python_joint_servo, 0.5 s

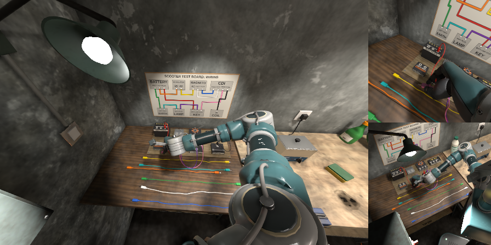R joints 62 66 -92 115 21 -60 116, 525 -240 119, 21 25 -95, 81 -58 2, 0, tips 15 37 124, 16 57 126, 7 45 63, -10 42 56, -22 41 51. Torso joints 838. Base. Camera 118 -58 717, 58 -47 -66, -63 -77 0
arm.servo_j([1.080, 1.148, -1.612, 2.013, 0.366, -1.047, 2.019])
arm.gripper.move(0.000)
arm.move_thumb(0.015, 0.037, 0.124)
arm.move_index(0.016, 0.057, 0.126)
arm.move_middle(0.007, 0.045, 0.063)
arm.move_ring(-0.010, 0.042, 0.056)
arm.move_little(-0.022, 0.041, 0.051)
torso.move(0.838)
base.move(0.000, 0.000, 0.000)

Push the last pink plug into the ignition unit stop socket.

arm.servo_j([1.142, 1.370, -1.633, 2.103, 0.486, -1.152, 1.599])
arm.move_thumb(0.020, 0.071, 0.108)
arm.move_index(0.023, 0.025, 0.108)
arm.move_ring(-0.010, 0.044, 0.055)
arm.move_little(-0.022, 0.042, 0.050)
